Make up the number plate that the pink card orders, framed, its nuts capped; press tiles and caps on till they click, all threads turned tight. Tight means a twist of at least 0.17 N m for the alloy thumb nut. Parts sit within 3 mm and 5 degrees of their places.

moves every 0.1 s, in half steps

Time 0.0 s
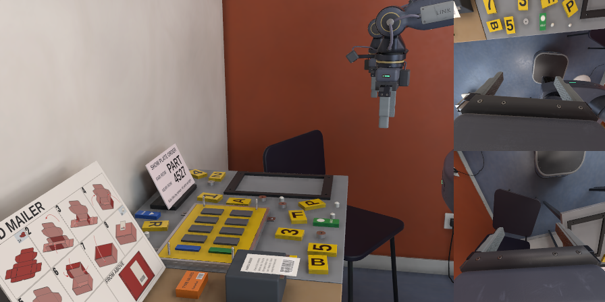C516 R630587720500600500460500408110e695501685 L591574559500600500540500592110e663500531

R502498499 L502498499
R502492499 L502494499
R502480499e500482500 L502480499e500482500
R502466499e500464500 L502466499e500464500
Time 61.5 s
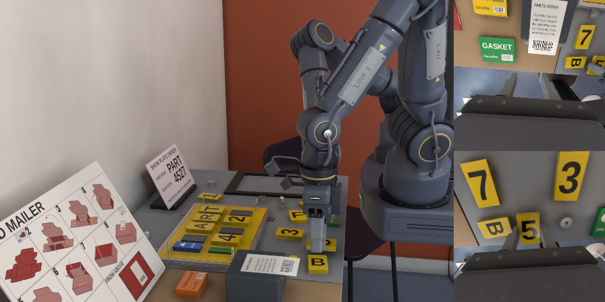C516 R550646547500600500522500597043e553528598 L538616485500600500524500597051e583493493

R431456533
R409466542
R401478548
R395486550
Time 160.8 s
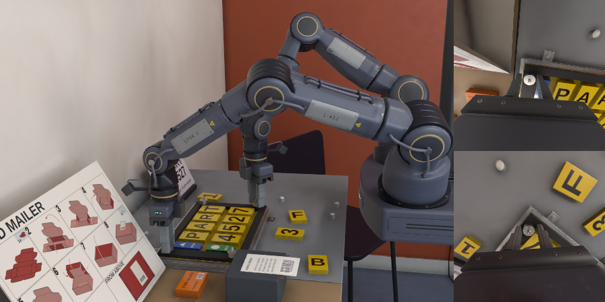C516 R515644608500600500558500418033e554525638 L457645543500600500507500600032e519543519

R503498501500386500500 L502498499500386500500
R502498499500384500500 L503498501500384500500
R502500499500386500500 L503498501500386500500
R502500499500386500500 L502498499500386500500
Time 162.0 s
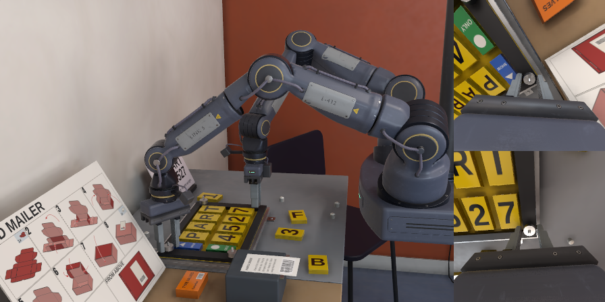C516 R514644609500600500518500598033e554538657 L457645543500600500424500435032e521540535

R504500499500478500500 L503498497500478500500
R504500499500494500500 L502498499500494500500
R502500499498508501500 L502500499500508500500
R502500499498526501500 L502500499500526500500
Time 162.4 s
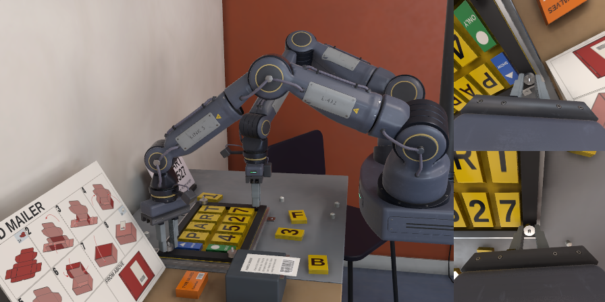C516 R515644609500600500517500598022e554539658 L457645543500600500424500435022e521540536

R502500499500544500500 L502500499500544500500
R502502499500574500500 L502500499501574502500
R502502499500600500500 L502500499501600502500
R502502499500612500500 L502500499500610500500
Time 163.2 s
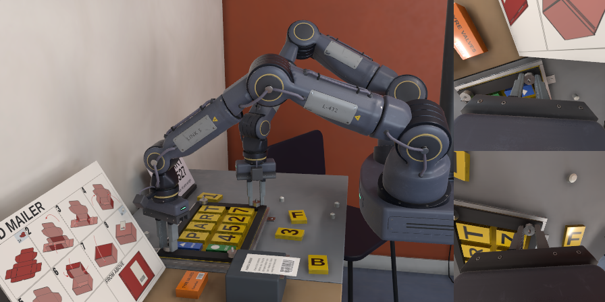C516 R515644609500600500600500494022e554531649 L457645543500600500427500568022e520541526

R504502499500614500500 L502500499500612500500
R504502499500612500500 L502500499500612500500e496514467
R504502499500612500500 L502500499500614500500
R504502499500614500500 L502500499500612500500
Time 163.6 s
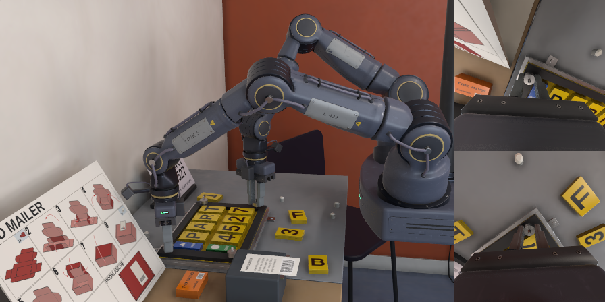C516 R515644609500600500563500422022e554526641 L457645543500600500502500600022e519543520

R504502499500616500500e499488464 L502500499500614500500
R504502499500616500500 L502500499500616500500
R504502499500616500500 L502500499500614500500
R504502499500616500500 L502500499500614500500
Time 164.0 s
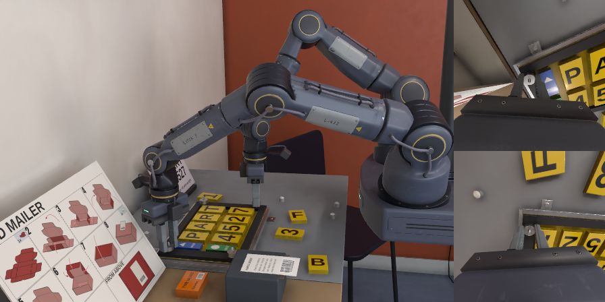C516 R515644609500600500481500402022e554522633 L457645543500600500576500565022e519545515

R504502499500616500500 L502500499500616500500
R504502499500614500500 L502500499500614500500
R504502499500614500500 L502500499500614500500
R504502499500614500500 L502500499500612500500
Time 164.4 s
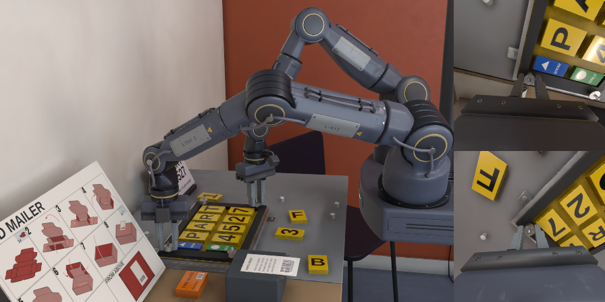C516 R515645609500600500414500449022e555520623 L457645543500600500599500485022e518547511

R504502499500614500500 L502500499500612500500
R502502499500614500500e500502461 L502500499500614500500
R502502499500612500500 L502500499500612500500
R502502499500594500500 L502500499500594500500
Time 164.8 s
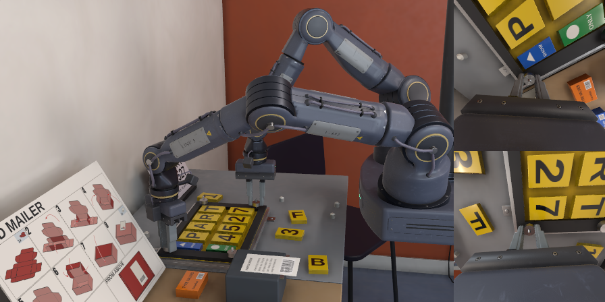C516 R515645609500600500404500528022e556519614 L457645543500600500556500417022e518550508

R502502499500576500500 L502500499500574500500
R502502499500552500500 L502500499500552500500
R502502499500534500500 L502500499500534500500
R502502499500518500500 L502500499500518500500
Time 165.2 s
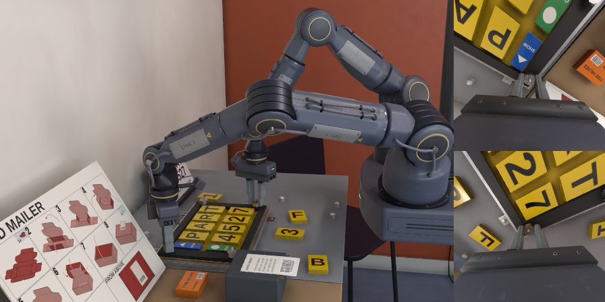C516 R515645609500600500419500559022e557519609 L457645543500600500525500403022e518551507

hold
hold
R502502499500496500510 L502500499500494500510e497508499
R502502499500490500500 L502500499500488500500e497508499
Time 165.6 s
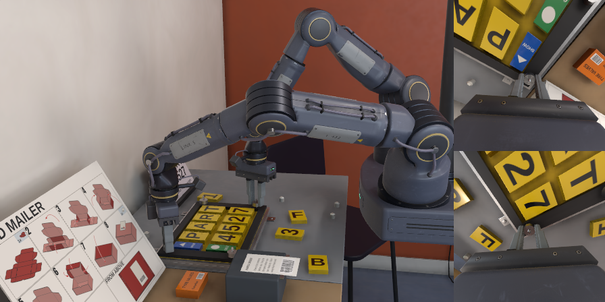C516 R515645609500600500419500559022e557519608 L457645543500600500526500403022e518552506

R502500499500474500500 L502500499500474500500
R502500499500456500500 L502500499500456500500
R502500499500426500500 L502498499500426500500
R502498499500398500500 L503496501500400500500
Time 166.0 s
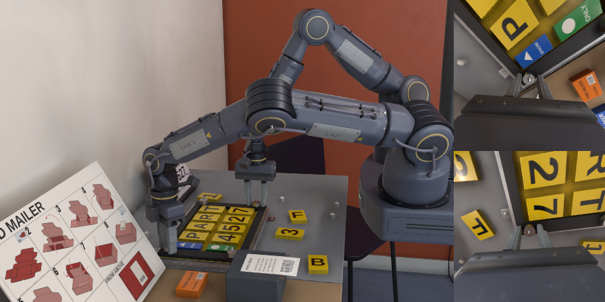C516 R515645608500600500402500518032e556519612 L457645542500600500564500423032e518551507

R503498501500388500500 L503496503500388500500
R503498501500388500500 L503496501500386500500
R503498501500384500500 L501496502500384500500
R503498501499384498500e495510558 L503496501499382498500e498496518
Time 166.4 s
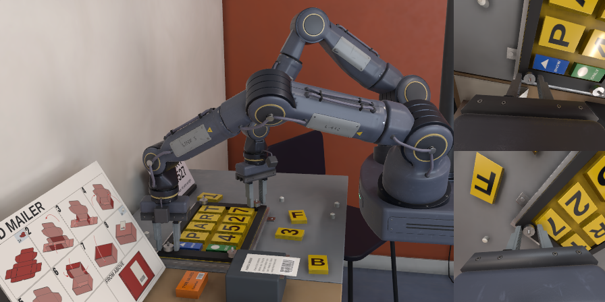C516 R515645608500600500422500437032e555520621 L457645542500600500600500499032e518547511

R503498501499388498500 L503498501500386500500
R501498502498386501500 L503498501500386500500
R503498501498386501500 L503498501500386500500
R503500501500386500500 L503498501500384500500
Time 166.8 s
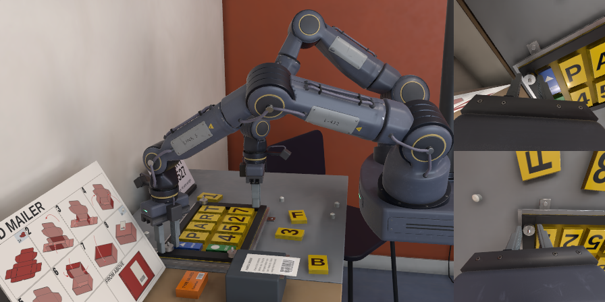C516 R515644608500600500497500400032e554522632 L457645543500600500565500576032e519545515

R502500499500386500500 L503498501500386500500
R502500499500386500500 L502498499500386500500
R503498501500384500500 L500498500500384500500
R503498501500384500500 L502498499500384500500
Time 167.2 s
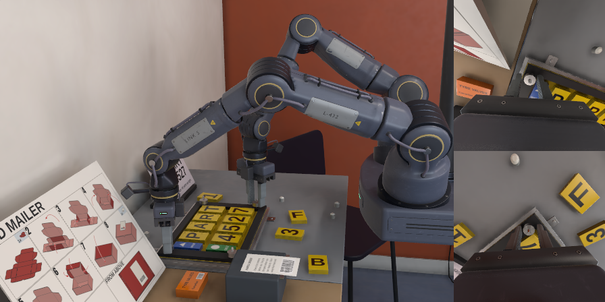C516 R515644608500600500574500433032e554526641 L457645543500600500485500599032e519542520

R503500501500386500500 L503498501500386500500e500498522
R503500501500384500500 L503498501500382500500
R502500499500386500500 L503498501500384500500
R502500499500384500500e499528537 L503498501500384500500
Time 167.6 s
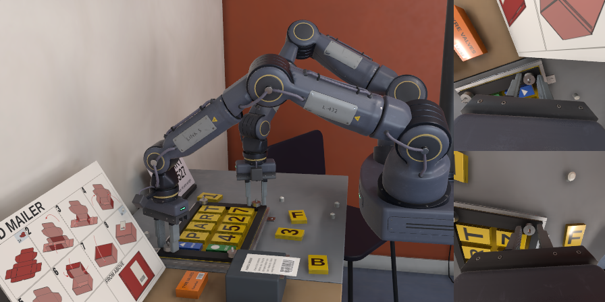C516 R515645608500600500599500513032e554531648 L457645543500600500415500553032e520541526

R502498499500386500500 L502498499500386500500
R503498501500384500500 L502498499500384500500
R503498501498386501500 L502498499500386500500
R502500499498388501500 L503498501500388500500
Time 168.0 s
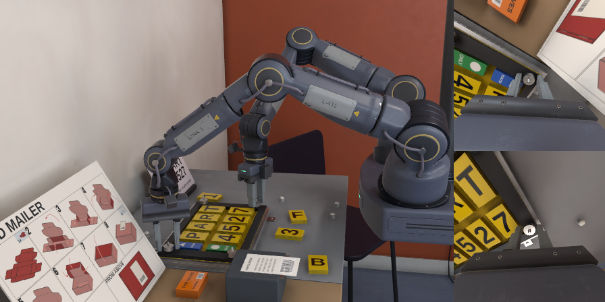C516 R515644608500600500563500577032e554536655 L457645542500600500402500480032e521540532

R502500499500410500500 L503498501500410500500
R502498499500432500468 L502498499500434500468
R502498499500458500500 L502498499500460500500
R502500499500480500500 L502500499500480500500
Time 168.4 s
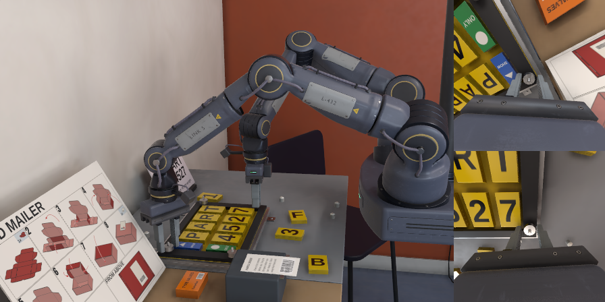C516 R515644608500600500514500599028e554538657 L457644543500600500426500432032e521540536

R502500499500496500500 L502500499500496500500
R502500499500508500500 L504500499498508501500
R502500499500524500500e498504501 L502500499499524503500
R502500499500544500500 L502500499500544500500
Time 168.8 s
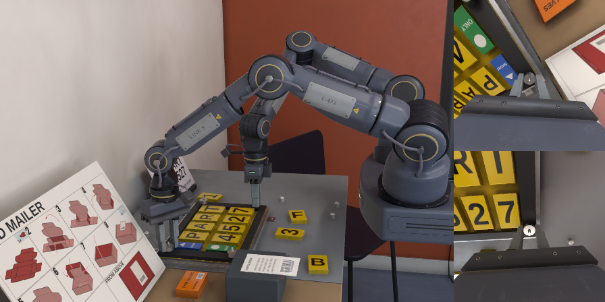C516 R515644609500600500525500597024e554539657 L457645543500600500419500441024e521540535

R502500499500574500500 L502500499500574500500
R502500499501598502500 L501500497501598502500
R502500499501612502500 L501500497500612500500e494506464
R502500499500612500500 L501500497500612500500
